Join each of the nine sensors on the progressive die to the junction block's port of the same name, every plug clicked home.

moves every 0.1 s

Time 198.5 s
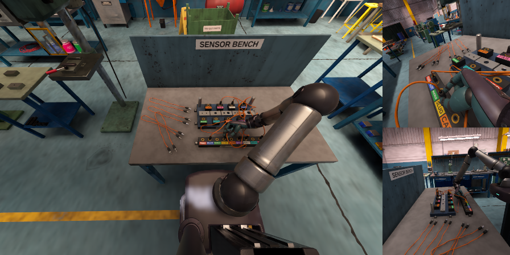C558 R556672343444560443429500570002t514534625i516559626m507544563r490543556l478542551e590567314 E500557

R500504500
R500505499
R499504499
R499504499
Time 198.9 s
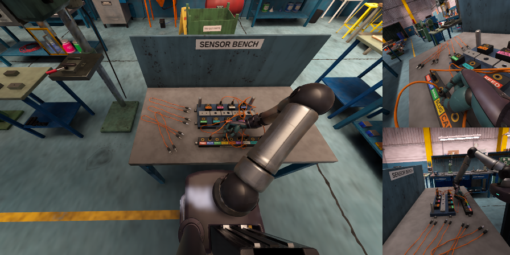C558 R556673343444558441429503570002t514534625i516559626m507544563r490543556l478542551e590569315 E500557

R499503499501500501500
R500503499502500502500
R500503499503500503500
R500504499503500503500t501511497i501488496
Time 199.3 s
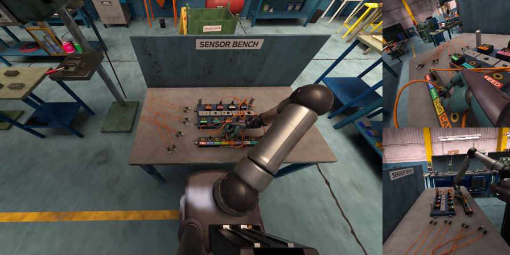C558 R556674343444558441429502570002t515534625i516558626m507544563r490543556l478542551e591570315 E500557

Rt501513496i502487495m500501500
Rt501514496i502485495
Rt501516495i503484494
Rt501518494i503482493
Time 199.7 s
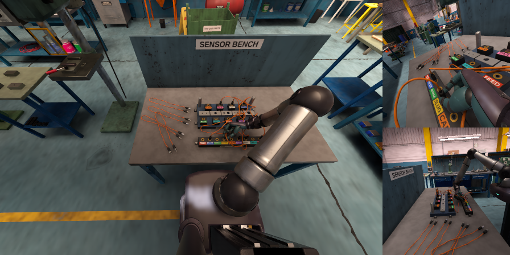C558 R556675343443558443429498570002t516534625i516558626m507545563r490543556l478542551e592571315 E500557

Ri503481493
Rl500500499
R500502498501500502500t502526489i505474488
R501504497503500503500t502529488i506471486
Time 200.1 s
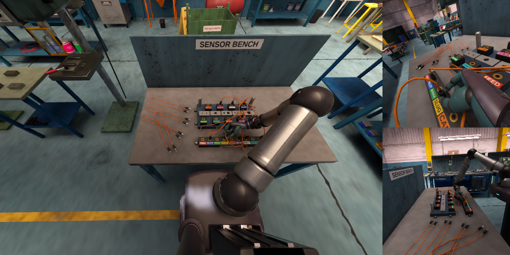C558 R556675343442558443429497570002t517535624i516558626m507545563r490543556l478542551e592571315 E500557

R502505496504500505500
R502506496505500505500t502529488
R501508496505500506500t502529487
R501509497506500505500
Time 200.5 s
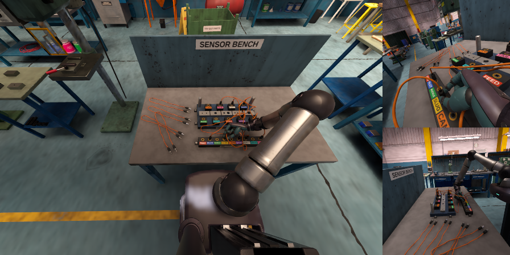C558 R556676343439558446429490570001t517535624i516558626m507545563r490543556l478541551e595574315 E500557

R500508497505500505500
R500505497e509509497
Re506506497
hold
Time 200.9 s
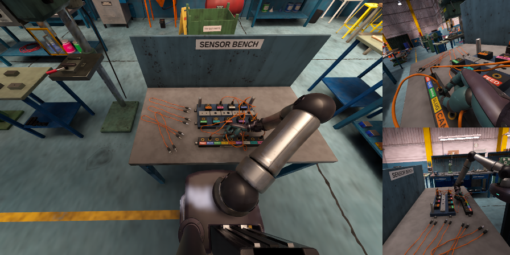C558 R556677343436557448429484569001t519536624i516558626m507545563r490543556l478541551e597577314 E500557

hold
hold
R499502498496500496500
R499500499493500492500
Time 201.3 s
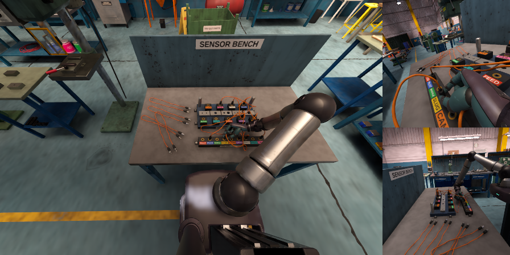C558 R556676343438558447429487569001t518536624i516558626m507545563r490543556l478541551e597576314 E500557

R499498500491500491500
R499497500492500491500
hold
R500498499497500497500
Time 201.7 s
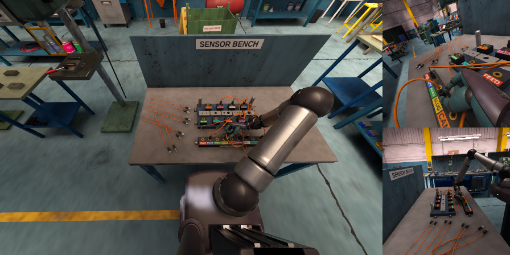C558 R556676343443559443429499570001t516536624i516558626m507545563r490543556l478541551e592572315 E500557

hold
Rt502526489i505472487m500500499
Rt503529487i506469485
hold
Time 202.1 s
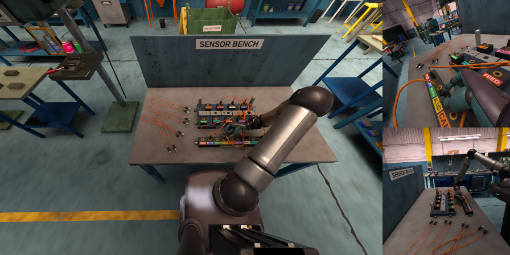C558 R556676343443558442429500570001t515536624i516558626m507545562r490543556l478541551e592572315 E500557

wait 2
Rt502522491i504476489m500500502r500500501l500499501
Rt501507497i501492496m500499504r500500504l501498505
Rt500495500i499504499m500497508r500499506l501498507
Rt500493500i498507499m500499506l501499505
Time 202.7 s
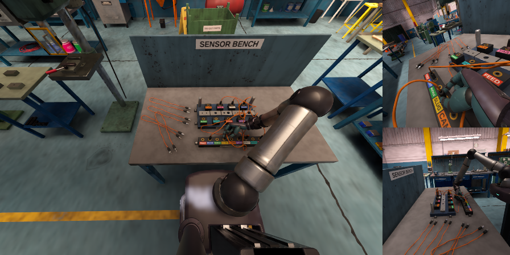C558 R556676343443558442429500570002t515535624i516559626m507544565r490542559l478540553e592571315 E500557

Rt501493500
Rt500496500m500500502r500500502l500500502
Rt500499500i500501500m499500502r500500502
R500499500m499500502r500500502
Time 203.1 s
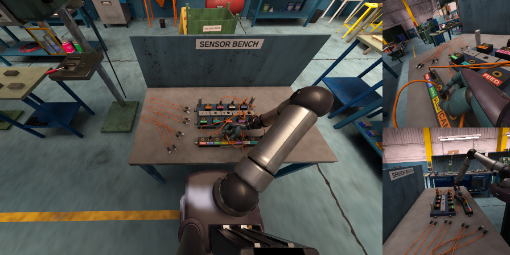C558 R556675343443558442429500570011t515528624i515565625m506543572r490542564l478539558e592571315 E500557

R504493504m500500502l501500501
R508484509501500500500m500500502r500499501
R509473511505503499500m500500502e498481488
R506465511510506497500r500499501e496469478
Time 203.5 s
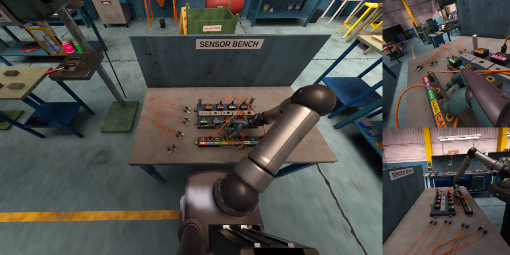C558 R559670346442560445430498571011t515528624i515565625m506543574r490541565l479539559e591569314 E500557

R501459508514510496500e493459468
R498458505517512494500r500499501e488454462
R494457503518513493500e483453458
R491458502518514492500
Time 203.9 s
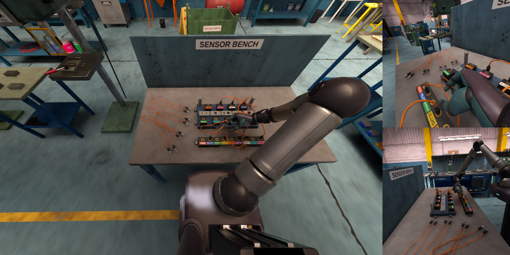C558 R558658349441571463438490578011t515528624i515565625m506543574r490540566l479539559e588555303 E500557

R485460504517515492500
R481463506517515491500
R475469509516515490500
R471474512515516489500
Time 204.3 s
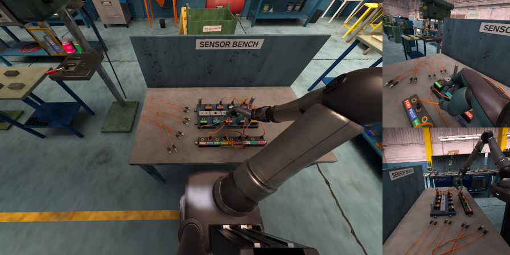C558 R551645353446584491452478585011t515528624i515565625m506543574r490540566l479539559e577540289 E500557

R467481514514516489500
R465486515513517488500
R463492516512517487500
R463495517510517486500
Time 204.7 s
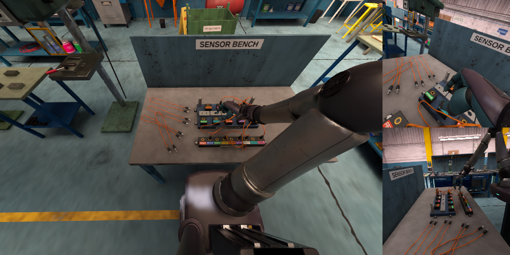C558 R542641359457589511464471589011t515528624i515565625m506543574r490540566l479539559e565533281 E500557

R464498516509516487500
R467499515507515487500
R470499513505515488500
R472499512504514489500
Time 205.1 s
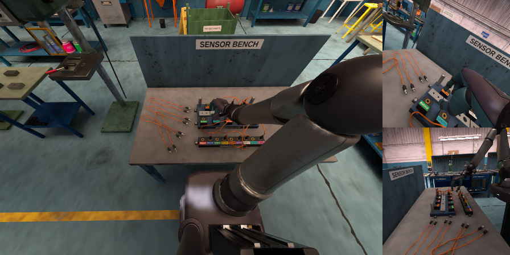C558 R530641366476593527477468592011t515528624i515565625m506543574r490540566l479539559e555530278 E500557

R474499511503512490500
R476500511503512490500
R477499512502512490500
R477499512501512489500
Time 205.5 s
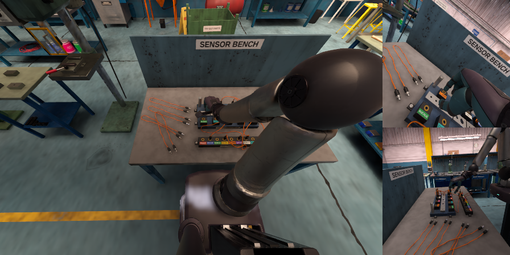C558 R523641370489594531485467593011t515528624i515565625m506543574r490540566l479539559e546529280 E500557

R476499512500511489500
R475500512500511489500
R474501513500512489500
R473501513499512488500
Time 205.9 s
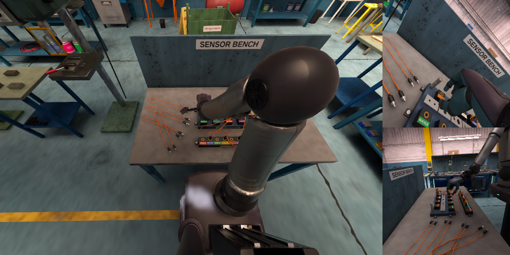C558 R514641375507595532494469595011t515528624i515565625m506543574r490540566l479539559e534529282 E500557

R471504515497514487500
R468507516496515486500
R467514517494516485500
R468520516493516484500
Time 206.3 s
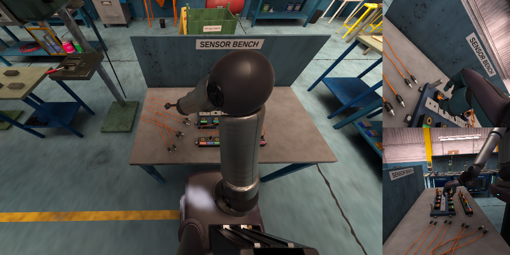C558 R504643381528593524506473596011t515528624i515565625m506543574r490540566l479539559e521534290 E500557

R471527515491516484500
R475531513490516484500
R480535511489516484500
R484538509488515485500
